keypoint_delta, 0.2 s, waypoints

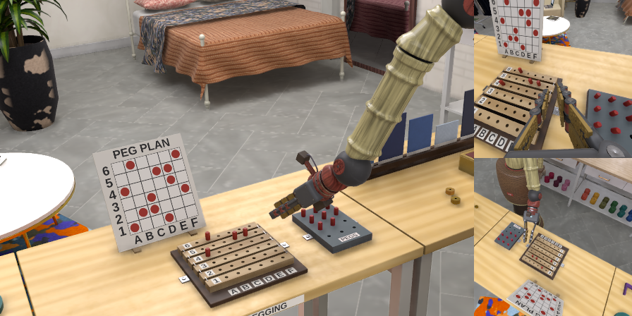R 69 742 1296, -55 65 52, 69 1 72, 18. Camera 851, -2 41 91, 100 5 0

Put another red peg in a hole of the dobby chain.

R549501516507501512511500508
